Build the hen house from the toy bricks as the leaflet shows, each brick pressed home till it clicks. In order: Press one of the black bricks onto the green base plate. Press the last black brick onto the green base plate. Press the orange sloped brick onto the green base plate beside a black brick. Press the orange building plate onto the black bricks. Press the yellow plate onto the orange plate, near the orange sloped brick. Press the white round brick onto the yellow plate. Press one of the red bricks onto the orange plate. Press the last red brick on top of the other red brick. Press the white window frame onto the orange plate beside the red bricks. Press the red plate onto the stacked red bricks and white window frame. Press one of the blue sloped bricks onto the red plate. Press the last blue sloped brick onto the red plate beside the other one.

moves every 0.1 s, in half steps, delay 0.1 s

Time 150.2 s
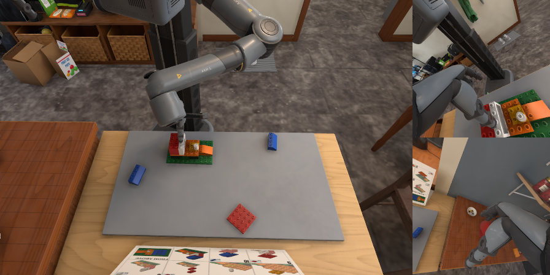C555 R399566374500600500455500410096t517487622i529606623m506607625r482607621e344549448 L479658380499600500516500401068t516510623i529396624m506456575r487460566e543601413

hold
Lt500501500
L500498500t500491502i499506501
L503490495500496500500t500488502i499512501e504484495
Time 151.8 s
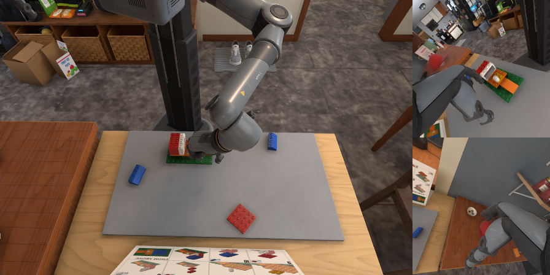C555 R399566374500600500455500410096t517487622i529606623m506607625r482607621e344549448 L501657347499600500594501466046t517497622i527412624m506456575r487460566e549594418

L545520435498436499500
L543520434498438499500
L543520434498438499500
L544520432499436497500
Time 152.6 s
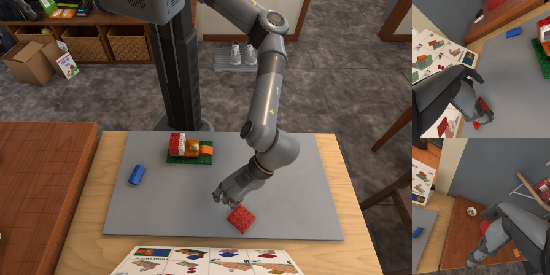C555 R399566374500600500455500410096t517487622i529606623m506607625r482607621e344549448 L521665319498600501582501557046t517497622i527412624m506456575r487460566e547598417

L534524443496446498500
L524528460497462496500
L512528475499478497500
L503522488498490499500
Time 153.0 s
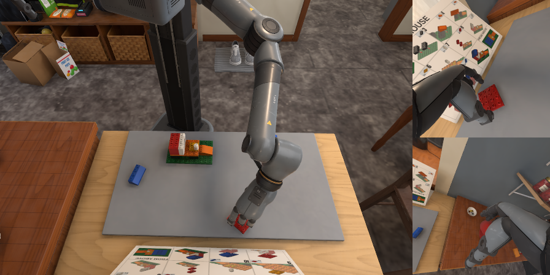C555 R399566374500600500455500410096t517487622i529606623m506607625r482607621e344549448 L528671309499600500559501581046t517497622i527412624m506456575r487460566e544601413

L499512497
L499506502
hold
hold
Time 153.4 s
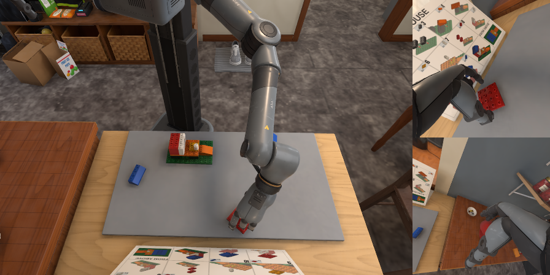C555 R399566374500600500455500410096t517487622i529606623m506607625r482607621e344549448 L529673308499600499557501582046t517497622i527412624m506456575r487460566e542602412

hold
L497510501
L497520501
L499526502
L500524500
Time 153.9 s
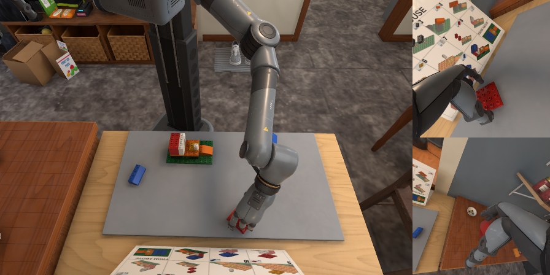C555 R399566374500600500455500410096t517487622i529606623m506607625r482607621e344549448 L528676308499600499557501582046t517497622i527412624m506456575r487460566e541603412

L500518500
L499512502
L499512502501500498500t500499500i500498499
hold
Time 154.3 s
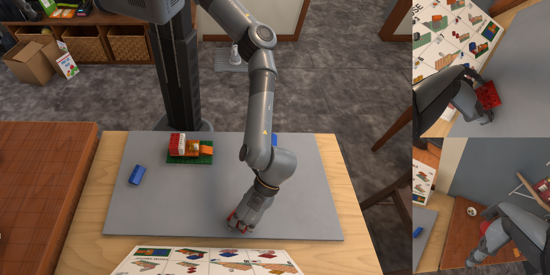C555 R399566375500600500456500410096t517487622i529606623m506607625r482607621e344549448 L528678308499600499557502582046t517497622i527412624m506456575r487460566e540605412

Li500498500
Li500498500
Lt500498498i500502496
Lt500495493i500504493
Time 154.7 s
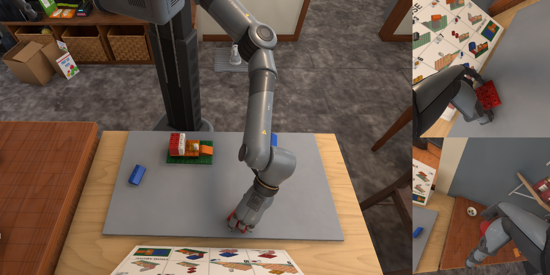C555 R399566375500600500456500410096t517487622i529606623m506607625r482607621e344549448 L528678308500600499557501582046t517497622i527412623m506456575r487460566e540605412

L500512500i500505493
Lt501494493i500504493
Lt501494493i500504494
Lt500494500i499505500m500500499
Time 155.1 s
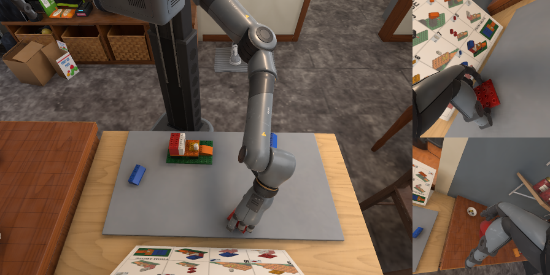C555 R399566374500600500455500410096t517487622i529606623m506607625r482607621e344549448 L528680308500600500557500582038t517491614i527418614m506456575r487460566e539605411

Lt500496503i500503503m500500498r500500499
L500494500t500494500i500505499m500500497r500500498
L502494501i500505496m500500497r500500497
L500490500t501494496i500506496m500500497
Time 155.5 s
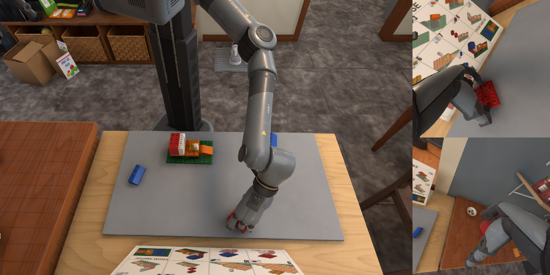C555 R399566375500600500455500410096t517487622i529606623m506607625r482607621e344549448 L528679308500600499557501582033t517488614i527420614m506456573r487460565e540605412

R501500498 L502484501t501493498r500499498
L502480501t501492498m500500498r500499498
L501480503t501491498i499508498m500500498r500499498
L499488502t501490498m500500498r500500498
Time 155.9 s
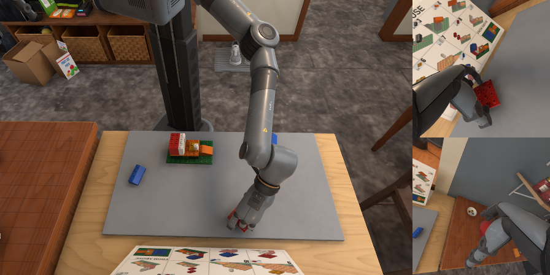C555 R399566374500600500455500410096t517487622i529606623m506607625r482607621e344549448 L528676308500600499557501582034t517489612i527420612m506456570r487459562e541604412

L500496500t501489499i499509498m500500497r500500498
L498500499i499510498r500499497
Lt501488498i499511497m500500497
R499500502 L497498501500502500500t502489498r500499498
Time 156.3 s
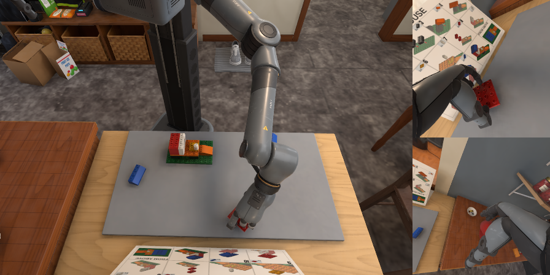C555 R399566374500600500455500410096t517487622i529606623m506607625r482607621e344549448 L528675308500600499557501582034t516488612i527420612m506456567r487458559e542603413

L491494509500504500500m500499498r500499498
L482490523500510500500i499510498m500499498e520484514
L465480545502518501500
L449468564502526501500
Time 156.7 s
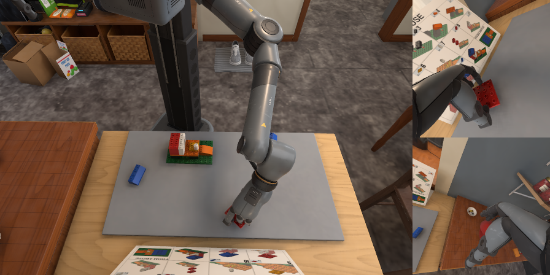C555 R399566374500600500455500410096t517487622i529606623m506607625r482607621e344549448 L525673311500600499561501579035t517488612i527420612m506455564r486457557e544602414

L437460579502532501500
L430458588502536501500
L428458589503536499500
L428460589504536500500
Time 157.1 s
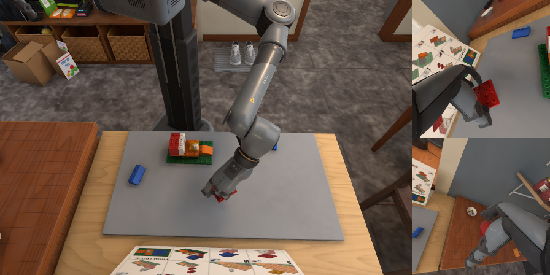C555 R399566374500600500456500410096t517487622i529606623m506607625r482607621e344549448 L512665328500600500578500562035t517488612i527420613m506455564r486457557e552594423

L428464589504538502500
L427468591504538502500
L424472592504538502500e512474517
L425476590504538502500e508476511
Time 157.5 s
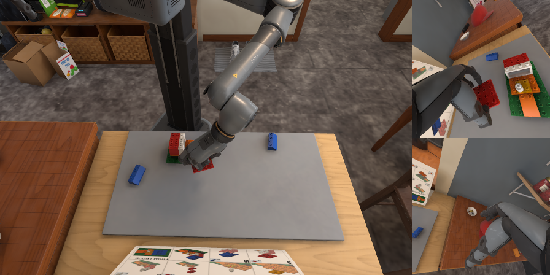C555 R399566374500600500455500410096t517487622i529606623m506607625r482607621e344549448 L496658347501600501592499539035t517488612i527420613m506455564r486457557e557586429

L429486588504538502500
L436498578504534502500
L456512554504522502500
L474518530502512501500
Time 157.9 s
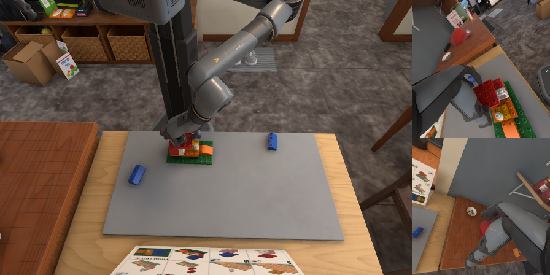C555 R399566374500600500455500410096t517487622i529606623m506607625r482607621e344549448 L481656365501600503599499514035t517488612i527420613m506455564r486457557e558583431

L489518513
L496512505
L500506500499502502500
L500502500
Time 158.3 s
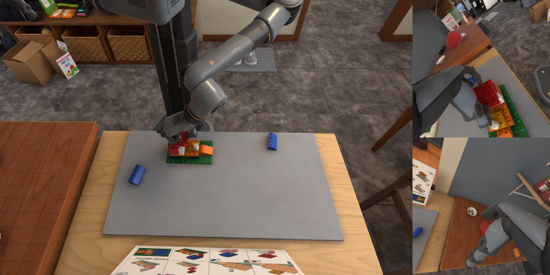C555 R399566374500600500455500410096t517487622i529606623m506607625r482607621e344549448 L479659367501600503599499511035t517488612i527420613m506455564r486457557e558585430

L500500500500500500500
hold
hold
L500502500
L500504500
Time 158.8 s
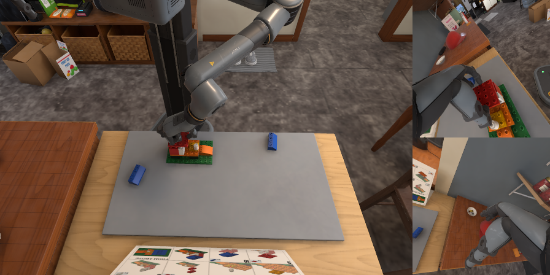C555 R399566374500600500455500410096t517487622i529606623m506607625r482607621e344549448 L479659367500600503599499511035t517488612i527420613m506455564r486457557e558585430

L500508500
L499510502
L500508500
L500506500
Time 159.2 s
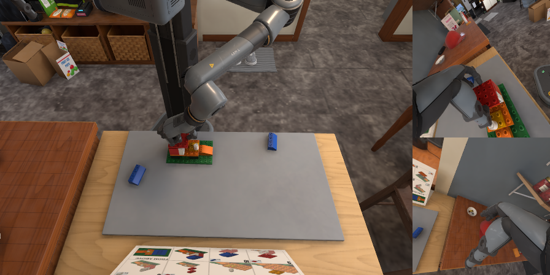C555 R399566374500600500455500410096t517487622i529606623m506607625r482607621e344549448 L479661367500600503599499511035t517488612i527420613m506455564r486457557e557586430

hold
L500504500
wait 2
L500502500t501495500i500505499
L500500500t500500501i500501500
Lt500501501i500499501
Lt500502502i500498503
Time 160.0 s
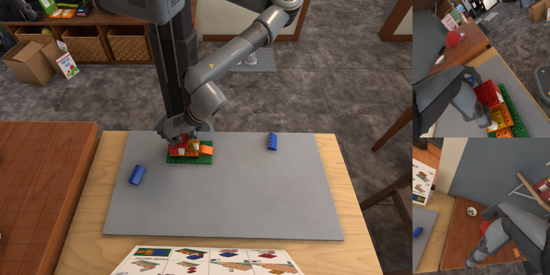C555 R399566374500600500455500410096t517487622i529606623m506607625r482607621e344549448 L479661367500600503599499511035t517488612i527420613m506455564r486457557e557587430

Lt500502503i500497504
Lt500503505i500497505
Lt500505506m500501503r500501502
L499486502t500507507i500493509m500501505r500502504
L497470501t500508506i500496507m500500506r500501505
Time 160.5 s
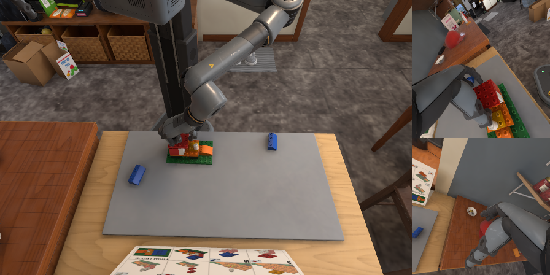C555 R399566374500600500455500410096t517487622i529606623m506607625r482607621e344549448 L479661367500600503599499511042t516494619i527415619m506456565r487458558e557587430

L479460507497500501500t500504504i500495504m500500506r500501505e502476496
L457462515495500502500t500501501m500500505r500501505
L449482518495500502500m500500504r500501504
L452502517496500500500
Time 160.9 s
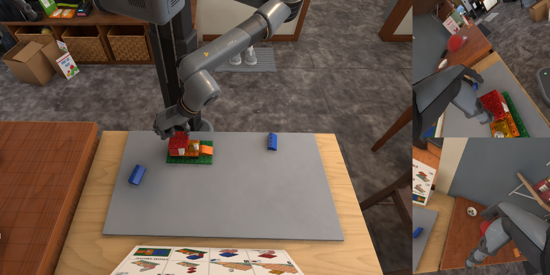C555 R399566374500600500455500410096t517487622i529606623m506607625r482607621e344549448 L473654369500600501599500511051t516499624i528408625m506456573r487459565e558582429

L469512509m500500502
L487512505r500500501
L497506501499500502500
hold
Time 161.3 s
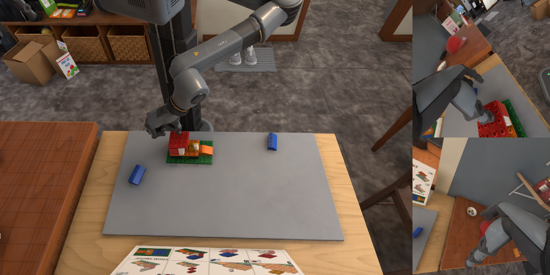C555 R399566374500600500455500410096t517487622i529606623m506607625r482607621e344549448 L467656371500600499599500511051t516499623i528408625m506456575r487460566e557584427

hold
L499502502
hold
hold
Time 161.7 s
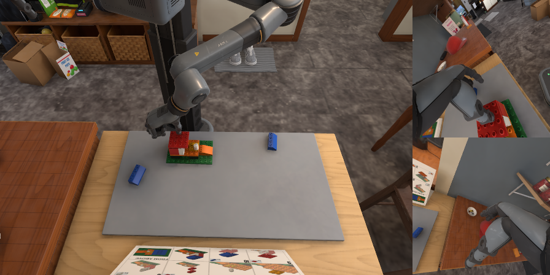C555 R399566374500600500455500410096t517487622i529606623m506607625r482607621e344549448 L467656371500600499599500511051t516499623i528408625m506456575r487460567e557584427

L500508500
L499520502
L499528502
L500536500
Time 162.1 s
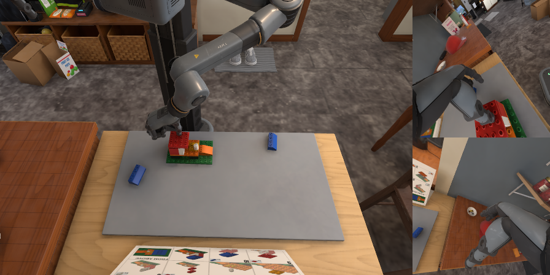C555 R399566374500600500455500410096t517487622i529606623m506607625r482607621e344549448 L467658371500600499599500511053t516501623i528408625m506456575r487460567e556585427

L503544499t501497501
L507548499t502495501
L510548498t503493502
L512548497t503491502
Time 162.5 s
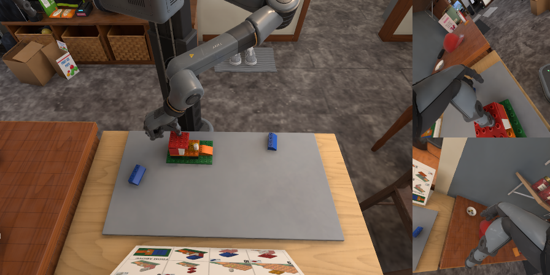C555 R398566376501600499455500411096t517487622i529606623m506607625r482607621e344549448 L465659371504600497599496511057t515506623i528408625m506456575r487460567e555587425

L514546498505500512500t504489502
R509502486 L518544500t504487502
L518534500t504486502
L515524501t504485502
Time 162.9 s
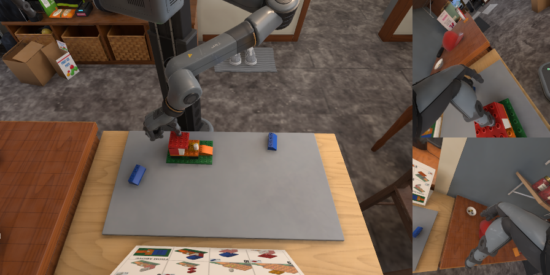C555 R398566376501600500455500411096t517487622i529606623m506607625r482607621e344549448 L466659371506600496599494512056t515505623i528408625m506456575r487460567e555586425

L510514498t505487501
L506506501t505488501e505498512
R500500496 L502498501
L496492500
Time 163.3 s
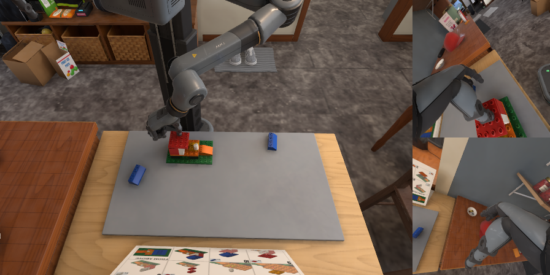C555 R399566374500600500456500410096t517487622i529606623m506607625r482607621e344549448 L468658371503600498599497511048t517497624i528408625m506456575r487460567e556584426

L488490488t501498501
L483492476t500501500
L481496471t498506500
L482498469t498507499
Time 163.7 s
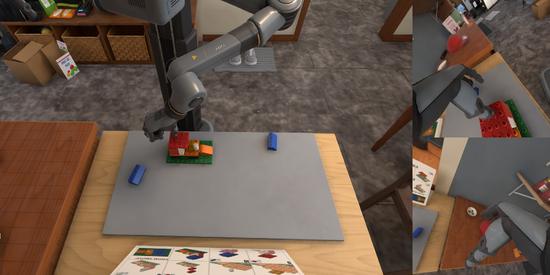C555 R399566374500600500456500410096t517487622i529606623m506607625r482607621e344549448 L465657367500600499599500511044t519492624i528408625m506456575r487460567e555586425

L487498476t498506499
L493500488
L497508496
L500516500
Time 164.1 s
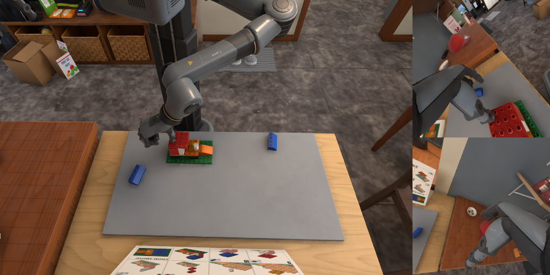C555 R399566374500600500455500410096t517487622i529606623m506607625r482607621e344549448 L463657363500600499599501511050t517499624i528408625m506456575r487460567e553589421

L500526500
L500534500
L504540502
L506544501t500498501
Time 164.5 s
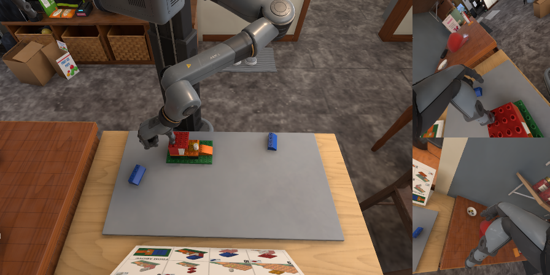C555 R398566375500600500455500410096t517487622i529606623m506607625r482607621e344549448 L462659363501600498599500511053t517502623i528408625m506456575r487460567e552592420

L509544500
L512544499t501495501
hold
L513540502t500494502
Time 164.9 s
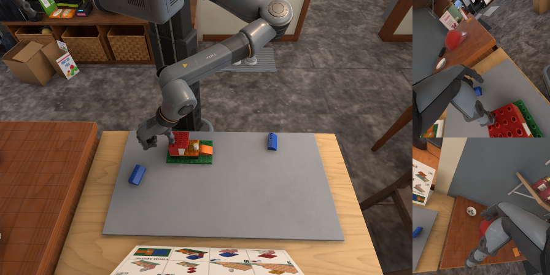C555 R398566376501600500455500411096t517487622i529606623m506607625r482607621e344549448 L461660363504600498599496512054t517503623i528408625m506456575r487460567e551592419

L513532502t500493502
R505502489 L513520502
L509510500t501494501
L506502501
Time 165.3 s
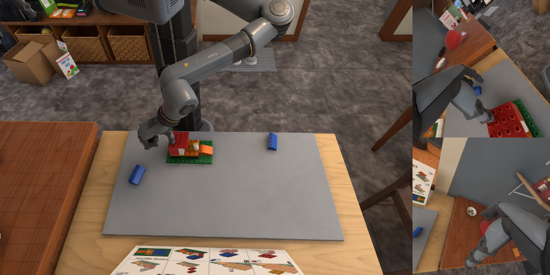C555 R398566375501600500455500410096t517487622i529606623m506607625r482607621e344549448 L462659363504600499599496512050t516498624i528408625m506456575r487460567e551592420

L503494499
L500488500t500499500
R496500503 L497486501t500501500
L497488501t500503499
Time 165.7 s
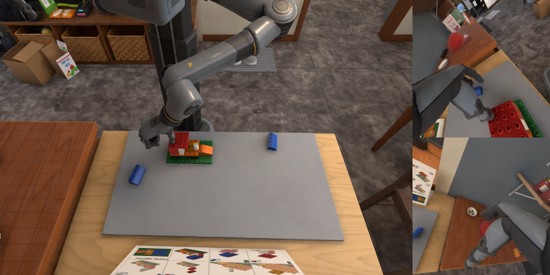C555 R399566374500600500456500410096t517487622i529606623m506607625r482607621e344549448 L463657363500600499599500511047t517496624i528408625m506456575r487460567e552590421

R499500502 Lt500504499
hold
hold
hold
